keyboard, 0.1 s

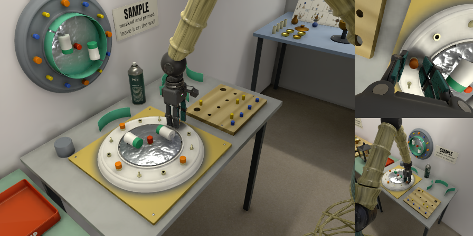R -22 641 867, 1 100 -1, -51 0 -86, 39. Base. Camera 691, -2 59 81, 100 3 0

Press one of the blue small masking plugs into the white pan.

> d8 r9 w1 x6
